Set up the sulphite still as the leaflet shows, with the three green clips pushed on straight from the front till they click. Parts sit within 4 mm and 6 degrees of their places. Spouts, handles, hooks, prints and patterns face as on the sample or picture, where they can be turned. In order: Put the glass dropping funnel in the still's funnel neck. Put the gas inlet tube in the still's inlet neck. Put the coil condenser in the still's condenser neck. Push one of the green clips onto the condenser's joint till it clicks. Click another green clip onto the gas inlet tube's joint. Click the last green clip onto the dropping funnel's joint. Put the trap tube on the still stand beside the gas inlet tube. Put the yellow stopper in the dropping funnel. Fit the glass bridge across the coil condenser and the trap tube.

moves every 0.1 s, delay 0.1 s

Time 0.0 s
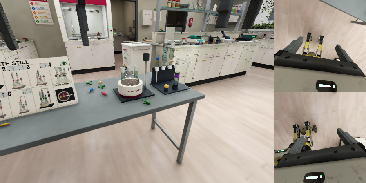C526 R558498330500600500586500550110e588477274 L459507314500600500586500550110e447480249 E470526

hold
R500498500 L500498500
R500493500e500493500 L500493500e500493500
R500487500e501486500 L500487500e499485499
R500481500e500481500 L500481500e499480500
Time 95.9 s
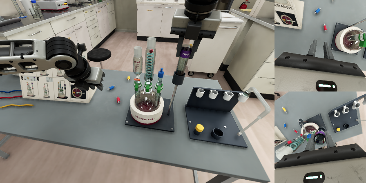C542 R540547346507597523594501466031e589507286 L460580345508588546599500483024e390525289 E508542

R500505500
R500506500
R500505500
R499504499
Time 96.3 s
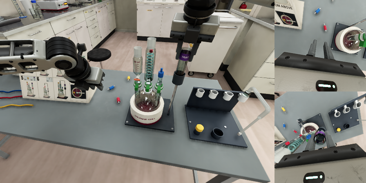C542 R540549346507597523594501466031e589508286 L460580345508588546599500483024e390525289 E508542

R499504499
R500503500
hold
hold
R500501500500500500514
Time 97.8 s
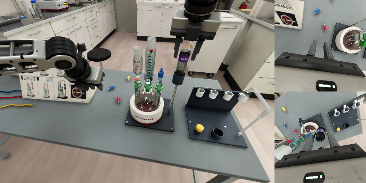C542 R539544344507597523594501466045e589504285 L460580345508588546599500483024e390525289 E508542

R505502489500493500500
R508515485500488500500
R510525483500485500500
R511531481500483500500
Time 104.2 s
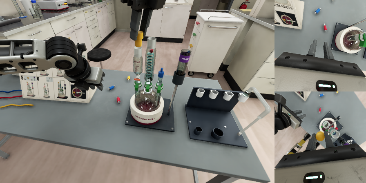C542 R500530347481597516568501573027e558501292 L460580345508588546599500483024e390525289 E508542

R502509515
R501510505
R500507501
hold
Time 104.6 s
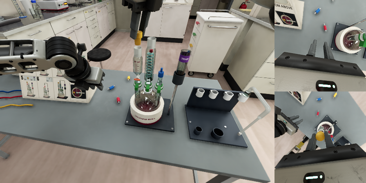C542 R500533352481597517568500573027e557503293 L460580345508588546599500483024e390525289 E508542

hold
R501500500
hold
hold
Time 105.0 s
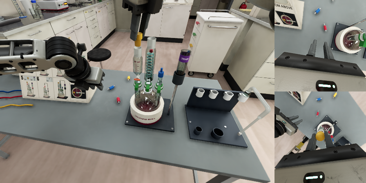C542 R500533352481597517568500573027e557503293 L460580345508588546599500483024e390525289 E508542

hold
R500502500
R500504500e503498499
R500505500
R500505500
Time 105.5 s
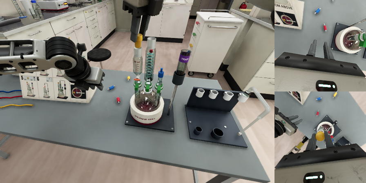C542 R500535352482597518568500573027e558503293 L460580345508588546599500483024e390525289 E508542

R500506500
R500506500
R500506500
R500507500
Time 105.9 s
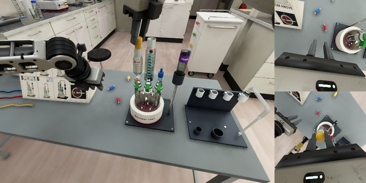C542 R500537352481597518568500573027e559504293 L460580345508588546599500483024e390525289 E508542

R500508500
R500508500
R501508501
R501508501
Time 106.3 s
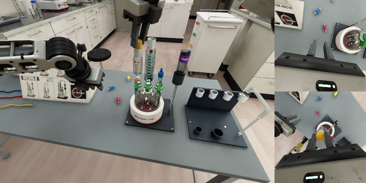C542 R500540352481597518568500573027e560505294 L460580345508588546599500483024e390525289 E508542

R500508500
R500508500
R500508500
R500510501
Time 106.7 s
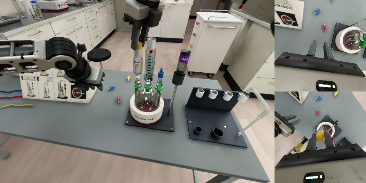C542 R500541352481596518568500573027e561506294 L460580345508588547599500483024e390526289 E508542

R500512501
R500514501
hold
hold
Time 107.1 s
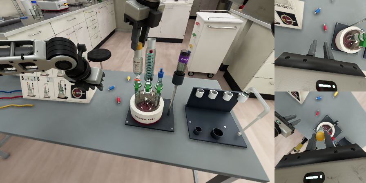C542 R500541352481596518568500573027e561506294 L460580345508588547599500483024e390526289 E508542

R500508502
R500503502499500499510
R500501501499500500509
R500499500500500500500
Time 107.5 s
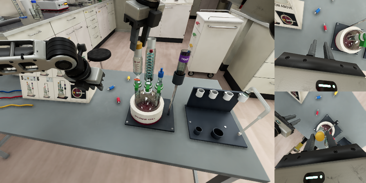C542 R500541352481597517568500573036e560507294 L460580345508588546599500483024e390525288 E508542

hold
hold
hold
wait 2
R499493500
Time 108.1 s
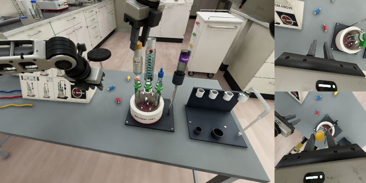C542 R500541352481597517568500573036e560506294 L460580345508588547599500483024e390525289 E508542

R500485500
R500479499
R501477496500501500497
R502480484501504499500e509485493
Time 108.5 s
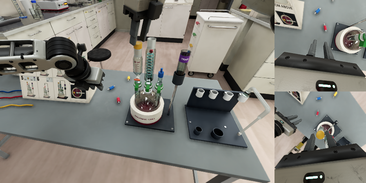C542 R500534352481597517568500573036e558503292 L460580345508588546599500483024e390525289 E508542

R505487472502506498500e524484490
R514495463504509497500
R523503461504512497500
R535510468504514496500
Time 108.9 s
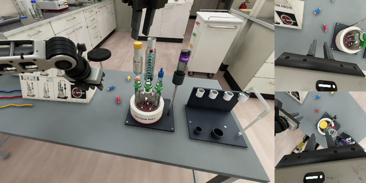C542 R504529339487596524576494565033e572497288 L460580345508588546599500483024e390525289 E508542

R545516478503514495500
R550520488503514495500
R552521495503513495500e537506484
R552521499503512496500e535507483
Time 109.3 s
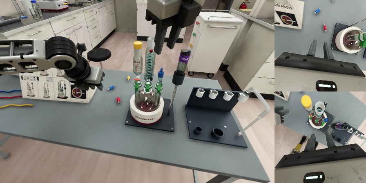C542 R524537331499595531587485547033e590498281 L460580345508588546599500483024e390525288 E508542

R552521501502511496500e532509483
R552522502502511495500
R552521502502511495500
R551521501502511495500
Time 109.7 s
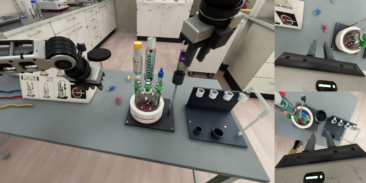C542 R547546331511593534593478531033e603503274 L460580345508588546599500483024e390525288 E508542

R552521501502511495500
R552521501502511495500e522511481
R551521501502511495500e520511481
R551521501502511495500e517512483
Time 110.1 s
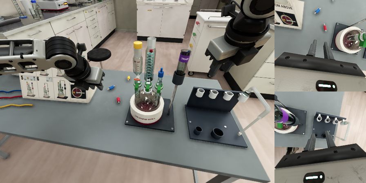C542 R570555332523591534594470514033e613509265 L460580345508588547599500483024e390525288 E508542

R552521500501511495500
R552521500501511495500
R551521500501511495500
R546520501501510495500
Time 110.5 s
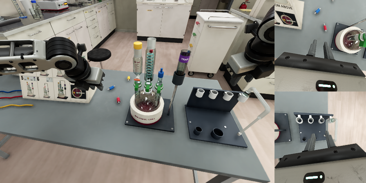C542 R593565332535588531593464498033e620515258 L460580345508588546599500483024e390525289 E508542

R541518501501509496500
R533516502501507497500e504505494
R525516502500505497500
R518517504
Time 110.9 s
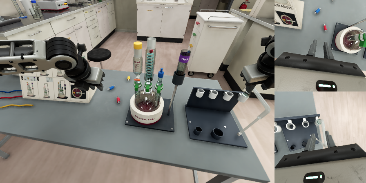C542 R609573332544586527590459486033e622519256 L460580345508588546599500483024e390525289 E508542

R513519505
R510517505
R507514505501500500500
R503508503
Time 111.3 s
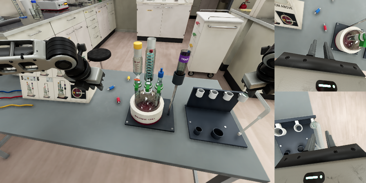C542 R615580334545585526589458485033e622522256 L460580345508588546599500483024e390525289 E508542

hold
hold
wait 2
R500500500500500500467
hold
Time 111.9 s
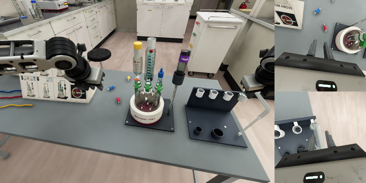C542 R615581335545585527589458484033e622522256 L460580345508588546599500483024e390525289 E508542

hold
hold
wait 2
R500493499
R500486499
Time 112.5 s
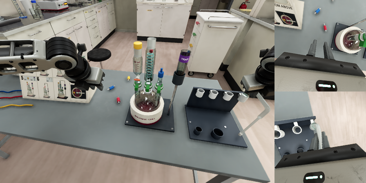C542 R615581335545585527589458484011e622522256 L460580345508588546599500483024e390525289 E508542

R498479500
R496475501500498500500
R487472503500493500500
R478470504500490500500e496486502
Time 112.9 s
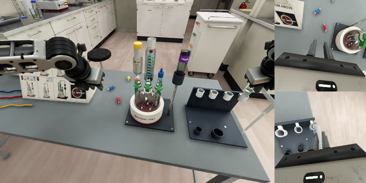C542 R614572335544585528590458487011e622519255 L460580345508588546599500483024e390525289 E508542

R470468507500486500500
R464466508499483500500
R462466507499481500500
R462467507500481500500
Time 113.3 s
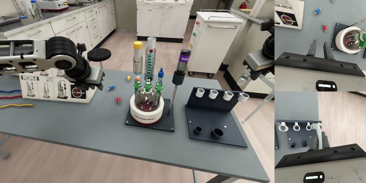C542 R600557338537586537590458508011e619512258 L460580345508588546599500483024e390525289 E508542

R461467507500481500500
R461466507499481500500e488482509
R461466507499481500500e486481510
R461466508500481500500e486484510
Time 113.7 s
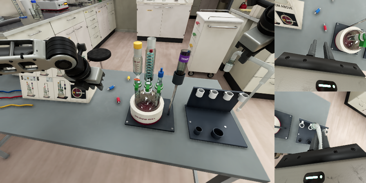C542 R583542341525586545584458534011e614505262 L460580345508588546599500483024e390525289 E508542

R461466507500481500500e485485511
R461465507500482500500e483485512
R460465506500482500500e481485513
R460467506500481500500e480486513
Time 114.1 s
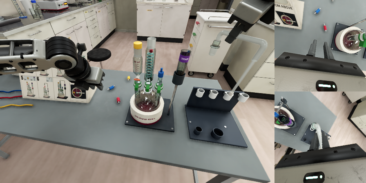C542 R565527344511586550571458556011e606498267 L460580345508588547599500483024e390525289 E508542

R461467506500481500500e478486512
R462466506500481500500e476486512
R461466506500481500500e474486513
R461466506500481500500
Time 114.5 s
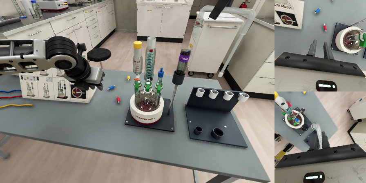C542 R548512346497586550552458575011e596492273 L460580345508588546599500483024e390525289 E508542

R461467505500482500500
R461469505500482500500
R463472505500483499500
R466478505500485499500
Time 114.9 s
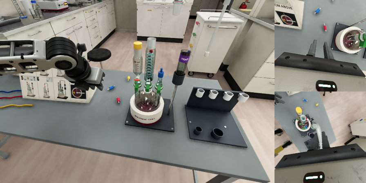C542 R531499349483587547529459587011e581487278 L460580345508588546599500483024e390525289 E508542

R473488504501488500500
R480497503501492501500
R490506501500496500500
R497511500e504502500
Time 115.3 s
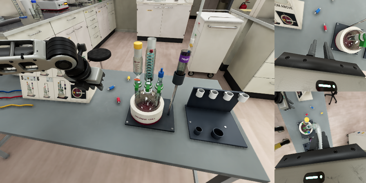C542 R520494350476587544515458590011e573487281 L460580345508588546599500483024e390525289 E508542

R500508500
hold
hold
hold
R500506500500500501500
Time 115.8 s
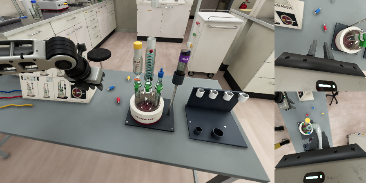C542 R520497350476587544514459590011e574487281 L460580345508588546599500483024e390525289 E508542

R500513499499501502500
R500521500
R500525500
R500528500
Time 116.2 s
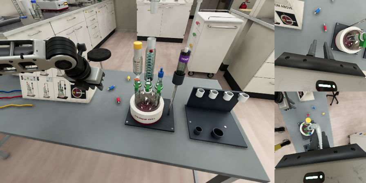C542 R520504350475587543516460590011e579491282 L460580345508588546599500483024e390525289 E508542

R500527499
R500523500e510508500
R501517500
R500508500
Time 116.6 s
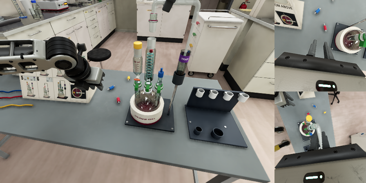C542 R520515350475587543515460590011e584495282 L460580345508588546599500483024e390525288 E508542

hold
hold
R500500499
R500502499
R500504500
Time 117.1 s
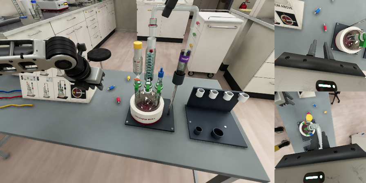C542 R520516350475587543515460590011e584496283 L460580345508588546599500483024e390525288 E508542

R500505500
R500505500
R500505500
R500506500
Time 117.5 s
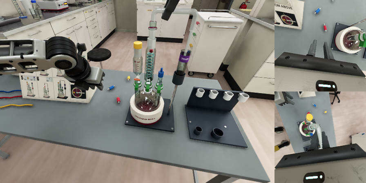C542 R520518350475587543515460590011e585497283 L460580345508588546599500483024e390525289 E508542

R500506500
R500505500
R500504500501499501500
R501505500
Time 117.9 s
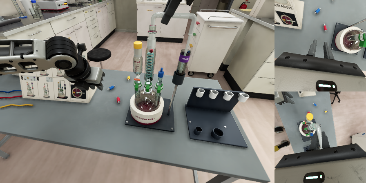C542 R520521350475587543515459590011e586498283 L460580345508588546599500483024e390525289 E508542

R501505500500500501500
R501505499500500501500
R501505499500500502500
R501505500
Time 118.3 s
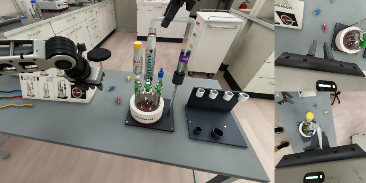C542 R520523350473586544516459590011e588500283 L460580345508588546599500483024e390525289 E508542

R501505500500500501500
R500504500500500501500
R500502500
hold
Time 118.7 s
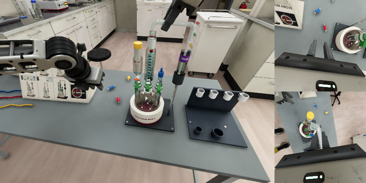C542 R520525350471585544517459590011e589501283 L460580345508588546599500483024e390525289 E508542

hold
hold
R501501500500500500518
hold
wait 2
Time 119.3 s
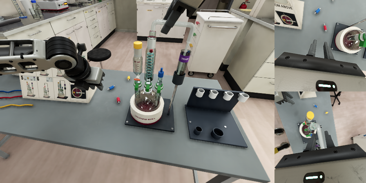C542 R520525350471585544517459590029e590501283 L460580345508588546599500483024e390525289 E508542

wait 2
R501495497
R503489494
R506483491
R506480487e505489491
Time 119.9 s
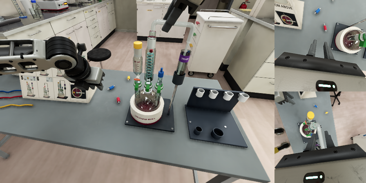C542 R521522348471585544517459590029e591500281 L460580345508588546599500483024e390525289 E508542

R503481481e506488489
R500485474
R497486465
R494485458
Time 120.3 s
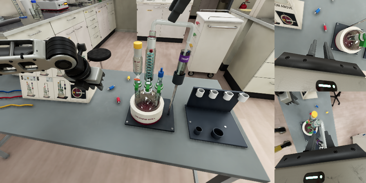C542 R522514338471585544517459590029e594495276 L460580345508588546599500483024e390525288 E508542

R493486457
R493489461e506488486
R495493472
R497496483
